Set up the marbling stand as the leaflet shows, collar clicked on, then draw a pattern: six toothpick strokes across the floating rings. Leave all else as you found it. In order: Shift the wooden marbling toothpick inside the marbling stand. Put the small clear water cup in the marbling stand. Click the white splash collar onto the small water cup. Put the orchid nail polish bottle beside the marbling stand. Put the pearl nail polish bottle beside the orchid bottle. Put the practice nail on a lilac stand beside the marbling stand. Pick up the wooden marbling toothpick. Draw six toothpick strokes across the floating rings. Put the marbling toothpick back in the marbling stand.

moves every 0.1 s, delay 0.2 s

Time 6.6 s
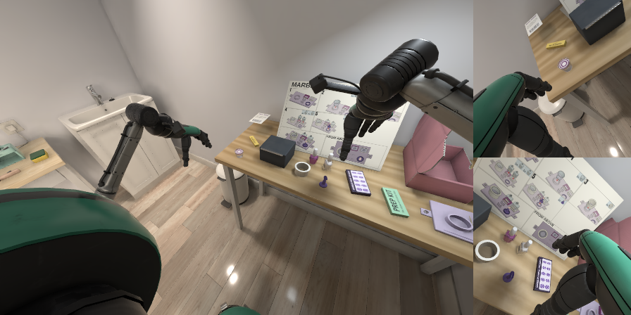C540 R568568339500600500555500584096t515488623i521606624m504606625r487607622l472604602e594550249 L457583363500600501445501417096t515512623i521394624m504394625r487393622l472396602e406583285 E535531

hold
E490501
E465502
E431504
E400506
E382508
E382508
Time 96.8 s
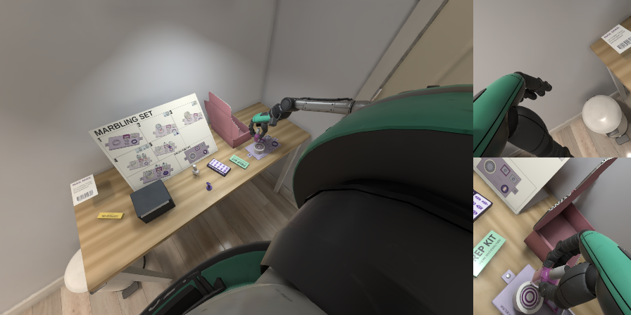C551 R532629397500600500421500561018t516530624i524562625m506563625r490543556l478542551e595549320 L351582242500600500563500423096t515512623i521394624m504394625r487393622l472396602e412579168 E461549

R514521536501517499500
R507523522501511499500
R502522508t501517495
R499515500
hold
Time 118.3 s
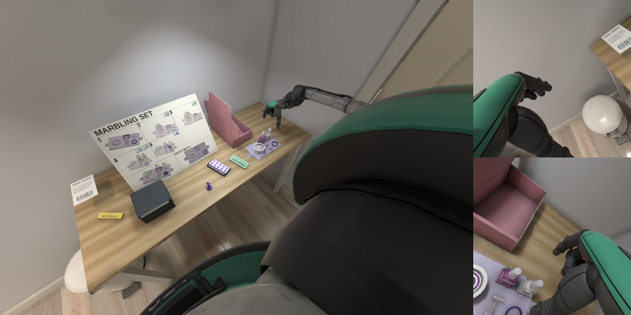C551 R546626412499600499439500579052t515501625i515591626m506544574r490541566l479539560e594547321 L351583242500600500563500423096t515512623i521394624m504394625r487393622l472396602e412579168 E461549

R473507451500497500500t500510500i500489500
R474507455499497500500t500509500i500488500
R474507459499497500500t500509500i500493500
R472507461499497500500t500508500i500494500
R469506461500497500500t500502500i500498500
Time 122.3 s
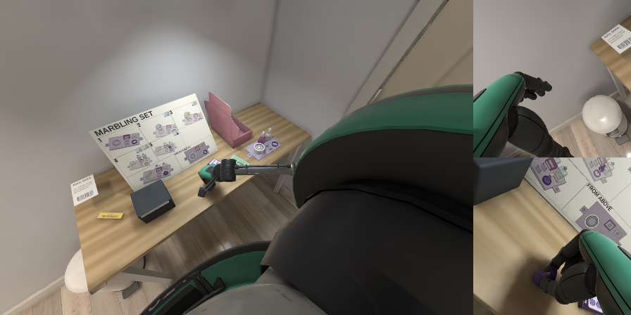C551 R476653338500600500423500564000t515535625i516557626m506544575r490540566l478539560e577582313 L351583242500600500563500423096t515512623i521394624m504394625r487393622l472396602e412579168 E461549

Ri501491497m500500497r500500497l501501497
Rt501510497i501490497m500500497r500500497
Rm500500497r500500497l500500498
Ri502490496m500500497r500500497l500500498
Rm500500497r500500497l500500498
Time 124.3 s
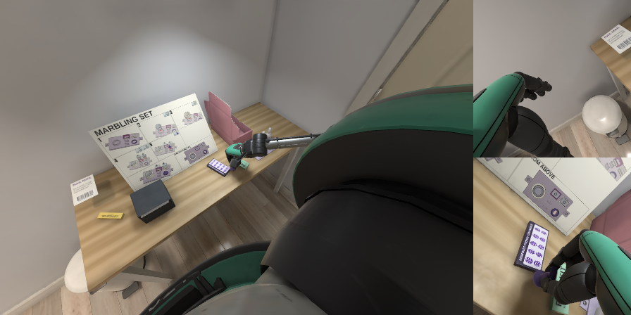C551 R507640361500600500430500571000t516536624i516556625m506545563r490543556l478542551e596550319 L351583242500600500563500423096t515512623i521394624m504394625r487393622l472396602e412579168 E461549

R543489537500505500500
R543491537500505500500
R542495538500506500500
R541498538500506499500
R539502536500505499500
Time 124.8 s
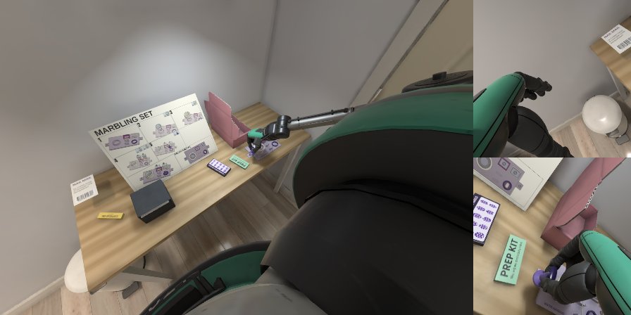C551 R529635380499600500437500578000t516536624i516556625m506545563r490543556l478542551e598536320 L351583242500600500563500423096t515512623i521394624m504394625r487393622l472396602e412579168 E461549

R536505534501505500500
R535508532501505500500
R535509531500505500500
R536509529500504500500
R535510527501504500500
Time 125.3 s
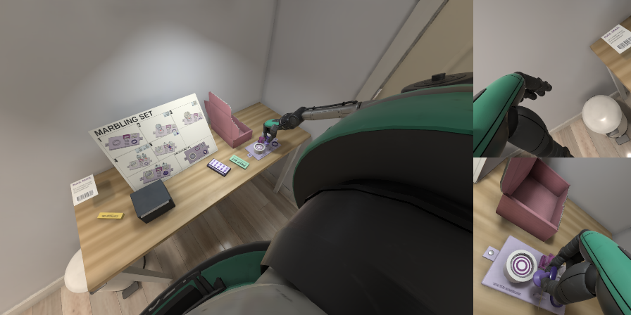C551 R548638398500600500444500583000t516536624i516556625m506545563r490543556l478542551e597542320 L351583242500600500563500423096t515512623i521394624m504394625r487393622l472396602e412579168 E461549

R524516517
R510520507
R501514501
R500505500500500499500
hold
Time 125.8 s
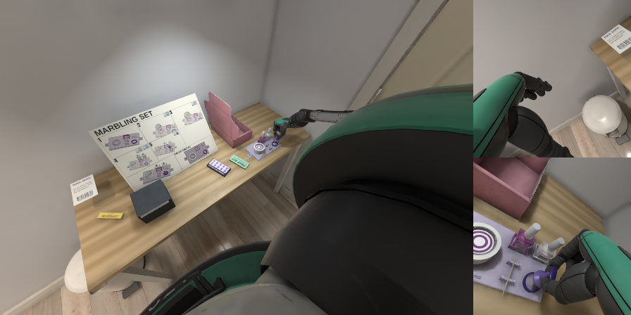C551 R559645408499600500448499586000t516536624i516556625m506545563r490543556l478542551e594554319 L351583242500600500563500423096t515512623i521394624m504394625r487393622l472396602e412579168 E461549

hold
R500504498505500505500
R500508496510500509500
R502510495512500509500
R504507496512500507500
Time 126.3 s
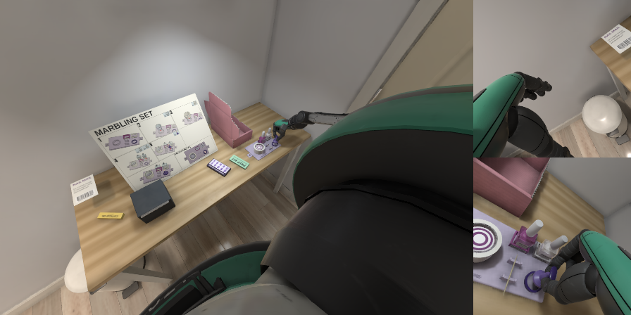C551 R559647407496600504448494585000t516536624i516556625m506545563r490543556l478542551e595556317 L351583242500600500563500423096t515512623i521394624m504394625r487393622l472396602e412579168 E461549

R504506497508500504500
R503505498
R501502500500500500500
R500502499498500499500
R498501501494500497500
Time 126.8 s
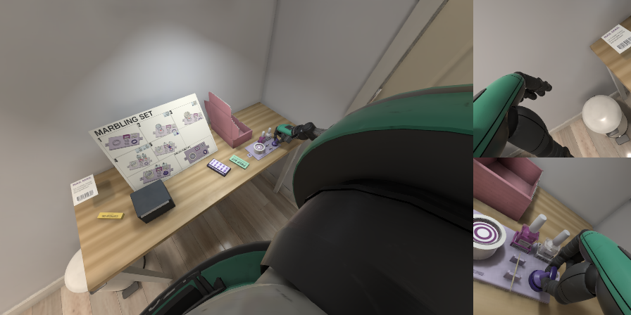C551 R560650406487598518449478583000t516536624i516556625m506545563r490543556l478542551e597564310 L351583242500600500563500423096t515512623i521394624m504394625r487393622l472396602e412579168 E461549

R497502503491500495500e492481522
R498501504490500494500
R500501504491501494500
R500501503494501496500
R500501502496500498500
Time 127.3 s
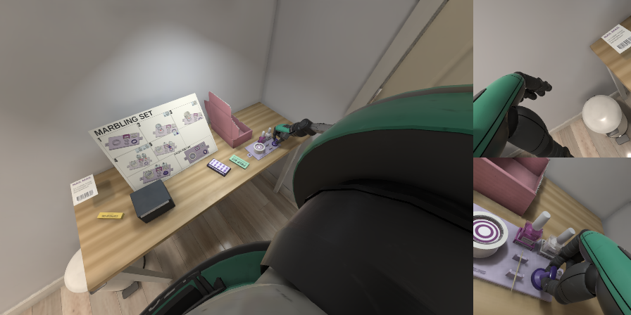C551 R559651407494600505448492585000t515536624i516556625m506545563r490543556l478542551e593557318 L351582242500600500563500423096t515512623i521394624m504394625r487393622l472396602e412579168 E461549

hold
hold
hold
Rt500507498i501492498
Rt500502499i500497499
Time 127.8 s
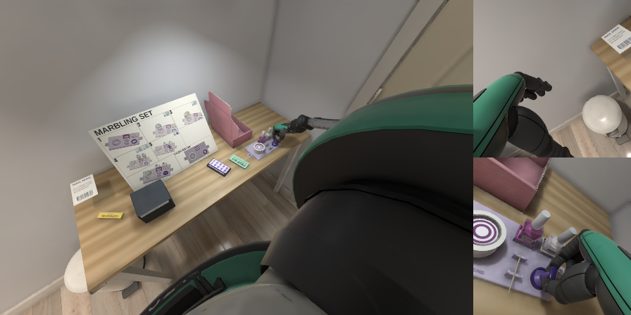C551 R559651407497600500448498586000t515536624i516556625m506545563r490543556l478542551e591558320 L351582242500600500563500423096t515512623i521394624m504394625r487393622l472396602e412579168 E461549

Rt500499500i500501500
Rt500499500
Rt500498500i500502500
Rt500498500i499502500
Rt500494500i499507500m500500502r500499501l500499501
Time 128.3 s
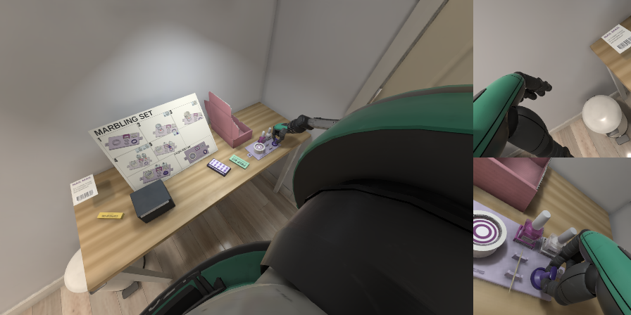C551 R559651407497600500448498586002t515535624i516557626m506545563r490543556l478542551e592558319 L351582242500600500563500423096t515512623i521394624m504394625r487393622l472396602e412579168 E461549

Rt500493500i499509500r500497503l500500503
Rt500495500m500499507r500498506l500499504
Rm500497506r500500505l501497504
Rm500499506r500500503l501498504
Rm500500505r500500502l501499503
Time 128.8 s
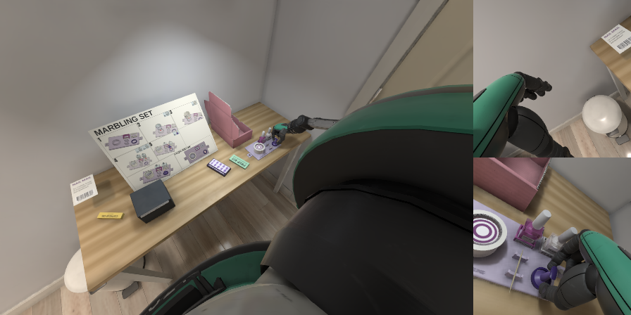C551 R559652407497600500448498586013t515527624i515567626m507544568r490540561l478541555e591558319 L351582242500600500563500423096t515512623i521394624m504394625r487393622l472396602e412579168 E461549

Rr500500502
Rr500500502l500500502
Rr500500502
Rr500500502
hold
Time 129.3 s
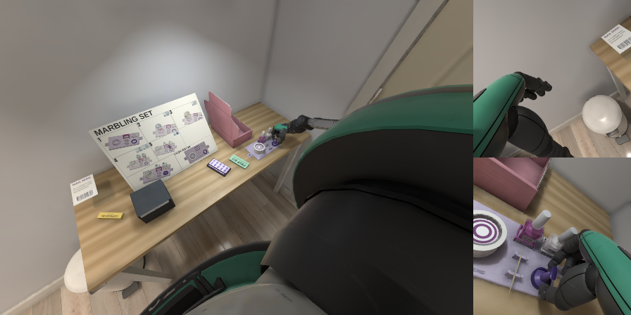C551 R559652407497600500448498586013t515527624i515567626m507543574r490540564l478539559e591558319 L351582242500600500563500423096t515512623i521394624m504394625r487393622l472396602e412579168 E461549

R500498500
R500490499
R501480499
R501469500
R500463500
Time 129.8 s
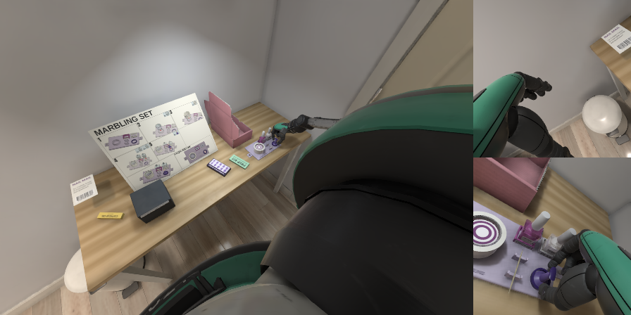C551 R559649407497600501448498586013t515527624i515567626m507543574r490540566l478539560e593554319 L351582242500600500563500423096t515512623i521394624m504394625r487393622l472396602e412579168 E461549

R500466500
R500474500
R499486500
hold
R500500500
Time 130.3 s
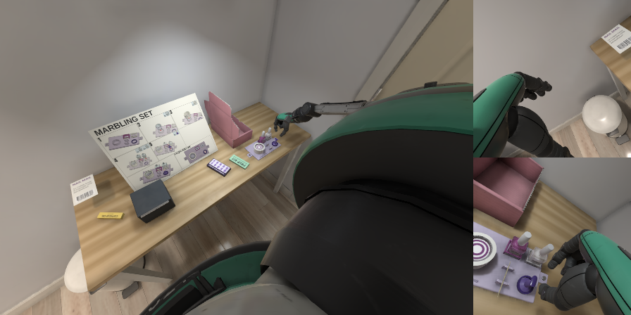C551 R560634407497600501448498586013t515527624i515567626m507543574r490540566l478539560e597541320 L351582242500600500563500423096t515512623i521394624m504394625r487393622l472396602e412579168 E461549

hold
hold
Rt500496501i500505501
Rt499484503i499518502
Rt500471501i500529500
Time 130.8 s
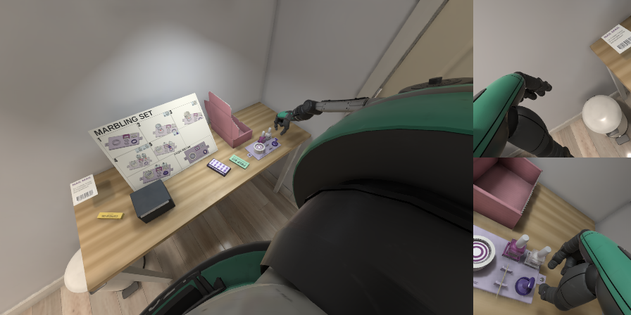C551 R560633407497600500448498586013t515527624i515567626m507543574r490540566l478539560e597541320 L351582242500600500563500423096t515512623i521394624m504394625r487393622l472396602e412579168 E461549

Rt501468498i501531497
Rt501477496i501520496
hold
hold
hold
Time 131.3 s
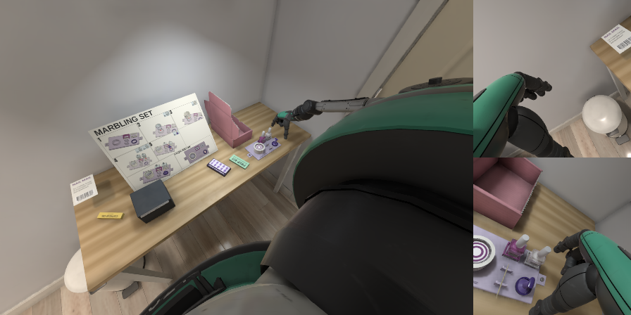C551 R560633407497600500448498586068t515490624i515605624m507543574r490540566l478539560e597541320 L351582242500600500563500423096t515512623i521394624m504394625r487393622l472396602e412579168 E461549

R500499499500503500500t500507501i500497501
R501499498500507500500t500513502i500492502
R501499497500509499500t500514500i500489501
R500500496500509499500t500512494i500488499
R499501496500509500500t500511489i500489494
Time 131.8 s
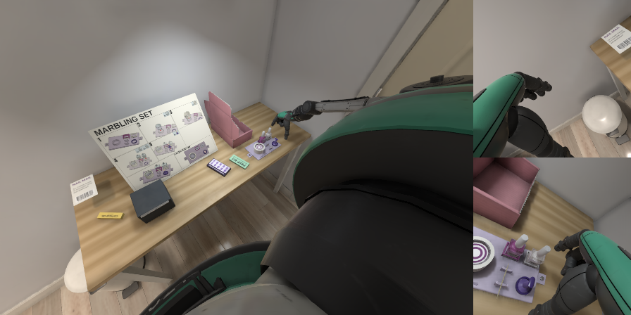C551 R560633407497600500454498589059t515498625i515600625m507543574r490540566l478539560e597539320 L351582242500600500563500423096t515512623i521394624m504394625r487393622l472396602e412579168 E461549

R499501497500509500500t501511484i500488486
R499502497500509500500t501510487i501488484
R499502496500509500500t501512493i501490489
R500502496500511500500t500510498i501490496
R500502496500512500500t501511499i501490499
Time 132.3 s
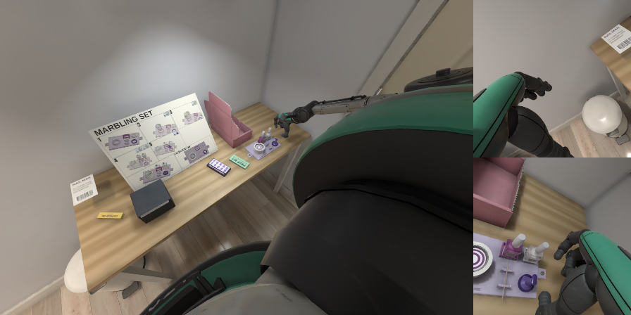C551 R560634405498600501469498595029t517517608i516578610m507543574r490540566l478539560e598536320 L351582242500600500563500423096t515512623i521394624m504394625r487393622l472396602e412579168 E461549

R500504495499514500500i502488500
R499504494499516500500i501495500
R499504493500518500500t500502500i500495500
R500504493500519500500t500502501i500499500
R500505493500519500500t500500499i501493498m500500499r500500499l501500499
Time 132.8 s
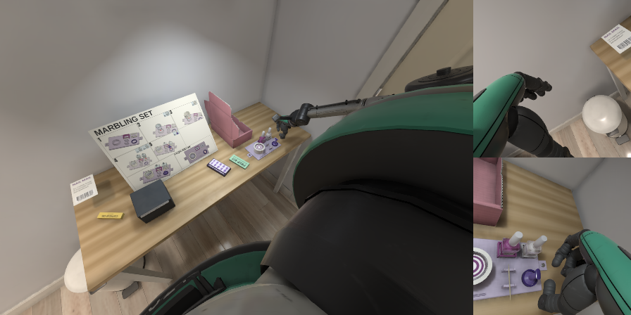C551 R559636402498600501493499600009t518530606i518564608m507543574r490540566l478539560e598537320 L351582242500600500563500423096t515512623i521394624m504394625r487393622l472396602e412579168 E461549

R499504493500519500500t500499500i500498500m500500501r500499500l501500500
R499504493500519500500t500502500r500500501
R498505493499519500500t501509497i501494497m500500499r500500499l500500499
R498506494499519499500t500501500i500500501m499500500r500501500l500500501
R497506494499519499500t500502499i500498499l500500499
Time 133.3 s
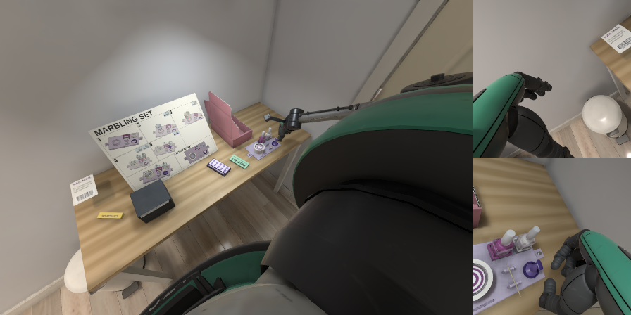C551 R559638399499600502527499596005t518532606i518560608m507543574r490540566l479539559e597541320 L351582242500600500563500423096t515512623i521394624m504394625r487393622l472396602e412579168 E461549

R497506494499519500500t499498502i499504502r500500501l500500501
R496506494499519500500
R496506494499519500500t500499501
R495506494500518500500
R495507495500517500500
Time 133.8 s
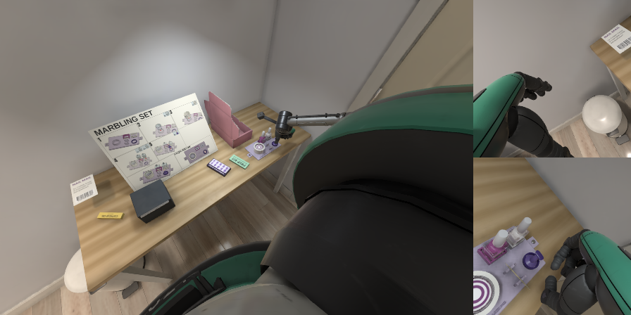C551 R558641396500600500558500582003t517534607i518560608m506543574r490540566l479539560e594551320 L351582242500600500563500423096t515512623i521394624m504394625r487393622l472396602e412579168 E461549

R496510496499514499500e488518502
R498516498499509499500e488516502
R499520499
R500515500
R500505500
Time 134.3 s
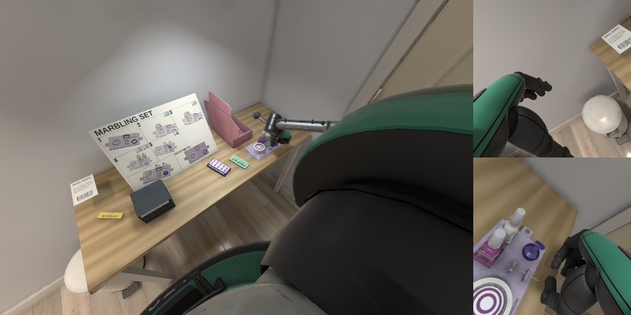C551 R556647394500600500575500566003t518534607i518561608m506543574r490540566l479539560e588561321 L351583242500600500563500423096t515512623i521394624m504394625r487393622l472396602e412579168 E461549

hold
hold
R500500500502500502500
R499501501504500504500
R499502502506499505500
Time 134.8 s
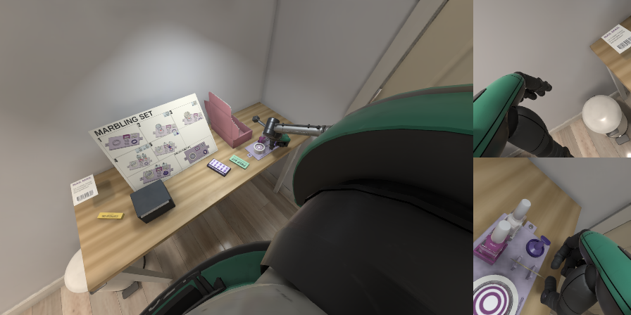C551 R556649394500600500575500566003t518534607i518561608m506543574r490540566l479539560e588561320 L351583242500600500563500423096t515512623i521394624m504394625r487393622l472396602e412579168 E461549

R498502502507499506500
R498501502506499505500
R499501501505500504500
R500504501
R500506500
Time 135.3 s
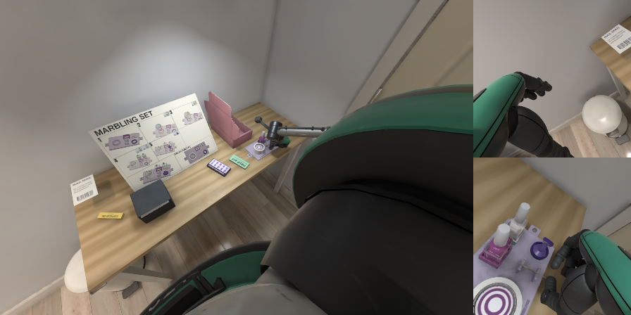C551 R554650395491599510574500567003t518534607i518561608m506543574r490540566l479539560e591560319 L351583242500600500563500423096t515512623i521394624m504394625r487393622l472396602e412579168 E461549

R500507500
R500507500
R500507500
R500508500
R500507500
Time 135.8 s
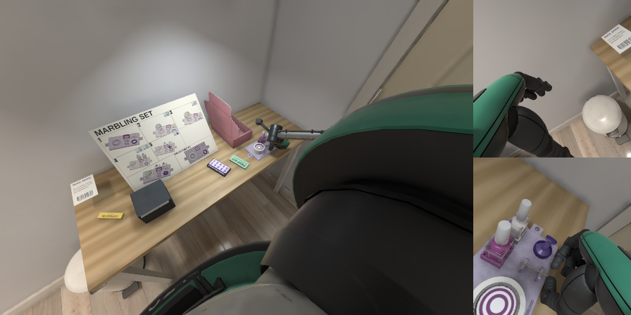C551 R554654395490599511575500566003t518534607i518561608m506543574r490540566l479539560e590562319 L351583242500600500563500423096t515512623i521394624m504394625r487393622l472396602e412579168 E461549

R500506500
R500503500
hold
hold
Rt500503500i500497500
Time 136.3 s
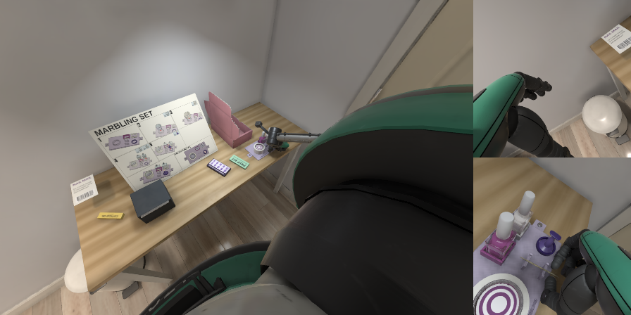C551 R554657395490599511575500566003t518534607i518561608m506543574r490540566l479539560e589564318 L351583242500600500563500423096t515512623i521394624m504394625r487393622l472396602e412579168 E461549

Rt500506500i501495500
Rt500505500i501495500
Ri501494500
Ri500495500
Ri500496499
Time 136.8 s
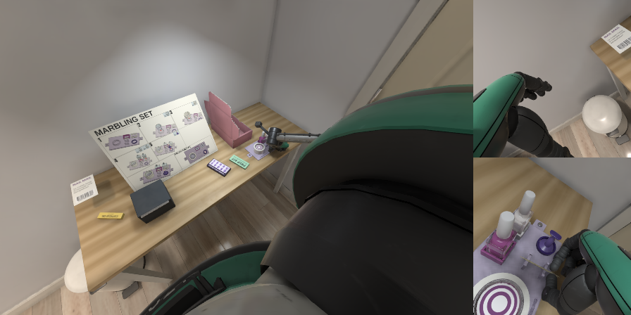C551 R554657395490599512575500566000t518539607i519556608m506543574r490540566l479539560e589564318 L351583242500600500563500423096t515512623i521394624m504394625r487393622l472396602e412579168 E461549

Rt500504500
Rt500500499
Rt500502498i500497498m500501498r500500498l500500498
Rm501500497r500500497
Rr500500497l501500497
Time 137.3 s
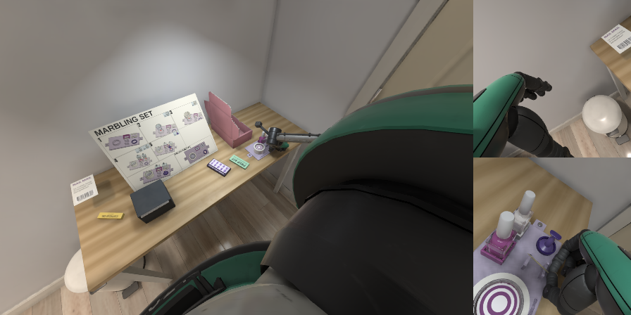C551 R554657395490599512575500566000t517540607i519552608m506543574r490540566l479539560e589564318 L351583242500600500563500423096t515512623i521394624m504394625r487393622l472396602e412579168 E461549

Rm500500497r500500497
Rl501501498
Rr500501498
Rl500501499
Rm500500499
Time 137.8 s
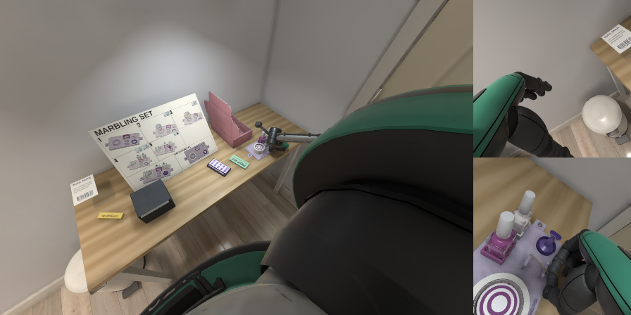C551 R554657395490599512575500566000t517540606i519552607m506543569r490540562l479540556e589564318 L351583242500600500563500423096t515512623i521394624m504394625r487393622l472396602e412579168 E461549

R500498500
R500496500
R501493500
R501492500
R500489500
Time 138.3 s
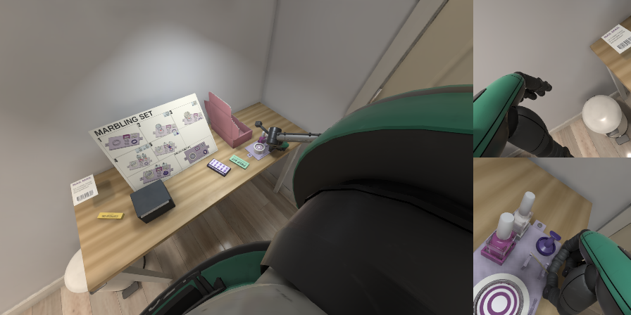C551 R554656395490599512575500566000t517540606i519552607m506543568r490541561l479540555e589563319 L351583242500600500563500423096t515512623i521394624m504394625r487393622l472396602e412579168 E461549

R499488499
R500492500
R500497500
hold
hold
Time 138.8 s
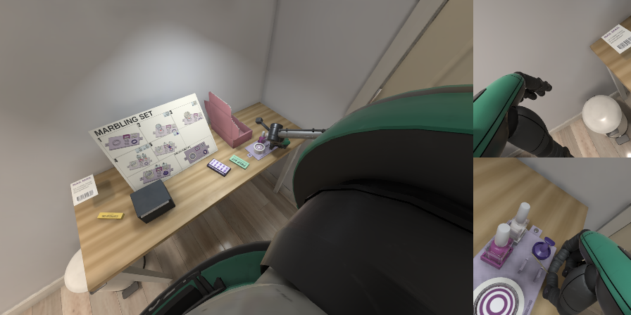C551 R555651395490599512575500566000t517540606i519552607m506543568r490541561l479540555e591560319 L351583242500600500563500423096t515512623i521394624m504394625r487393622l472396602e412579168 E461549

R500500500497501498500
R500500500494503496500
R499501500490504493500
R499502501488505491500
R498503500486506490500i500497499
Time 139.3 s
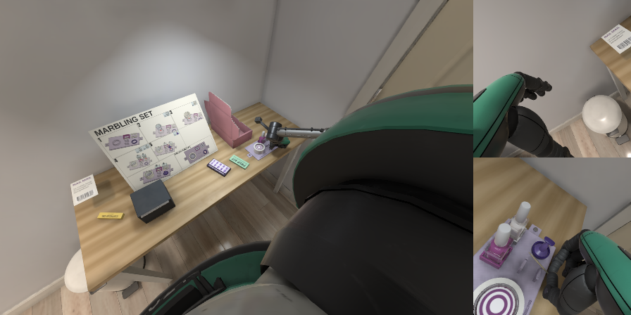C551 R555651395494600506576500564000t517540606i519551607m506543568r490541561l479540555e588563320 L351583242500600500563500423096t515512623i521394624m504394625r487393622l472396602e412579168 E461549

R499504500485507490500
R498504499485506491500
R498504499486506492500
R499504500487506492500
R499504500489505493500
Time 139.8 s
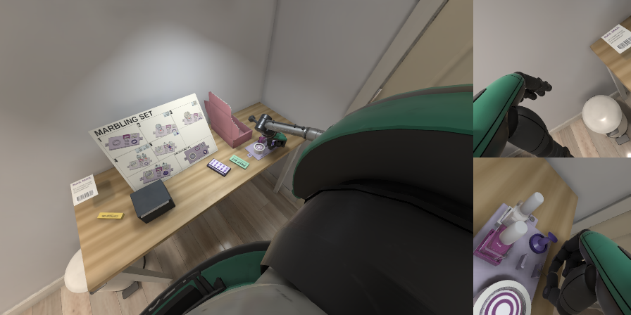C551 R555653394510598481583502556000t517540606i519551608m506543568r490541561l479540555e572571325 L351583242500600500563500423096t515512623i521394624m504394625r487393622l472396602e412579168 E461549

R499504500492503495500
R500503500495502497500
R500502500497501499500
R501501500
R500501500
